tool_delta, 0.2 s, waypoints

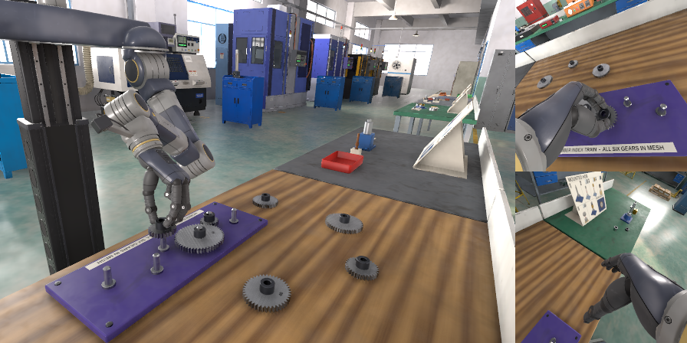R -351 79 292, 34 94 -3, -38 10 -92, 96, tips 15 -12 123, 21 106 124, 4 106 125, -13 107 122, -28 104 102. L -173 297 542, -7 96 -28, -96 2 28, 18, tips 15 -30 124, 23 -63 125, 6 -62 125, -10 -43 56, -22 -42 51. Base. Camera 379, 2 33 94, 100 -5 0

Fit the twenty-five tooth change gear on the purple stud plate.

R500500500500500500500 L498501506500500500485t501481494i499509497m500510496r500500500l500500500 B500500500
